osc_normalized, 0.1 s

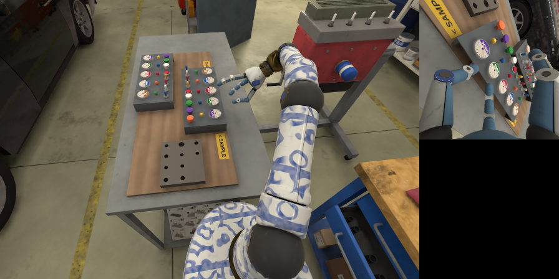R 640 -43 998, -3 77 -64, 85 35 39, 79, tips 0 -30 147, 71 41 146, -26 15 147. Base. Camera 14 140 1542, 60 -9 -80, -14 -99 0

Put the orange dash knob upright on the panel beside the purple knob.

[0.001, 0.003, -0.038, 0.000, 0.000, 0.000, -0.12, 0.000, 0.000, 0.000, 0.000, 0.000, 0.000, 0.000, 0.000, 0.000, 0.000, 0.000, 0.000]
